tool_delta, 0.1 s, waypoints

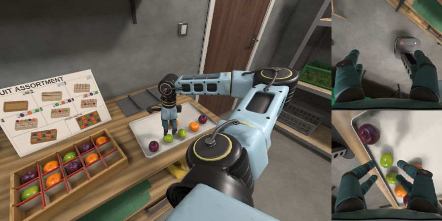R 12 462 462, 0 100 0, -14 0 99, 44, tips 19 -30 131, 19 30 131, -19 30 131, -19 -30 131. L -417 260 -302, 0 100 0, 46 0 89, 112, tips 19 66 131, 19 -66 131, -19 -66 131, -19 66 131. Base. Head -62 38. Camera 557, 0 61 79, 100 0 0

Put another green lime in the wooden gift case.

R500500501500500503499i500500500m500500500r500500500 L500500500500500500500 B500500500 E501500
